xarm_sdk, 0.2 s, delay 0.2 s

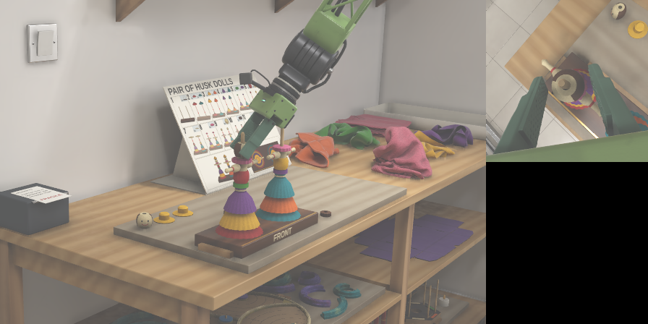R 1020 164 1014, 35 49 -80, 81 -59 0, 50. Camera 95 1469 1389, 56 -80 -24, -81 -58 3
arm.set_servo_cartesian([1019.8, 163.8, 1013.6, -180.0, -36.9, 54.0])
arm.set_gripper_position(405)

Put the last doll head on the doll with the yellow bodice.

arm.set_servo_cartesian([1045.3, 187.0, 1032.0, -172.6, -38.0, 51.3])
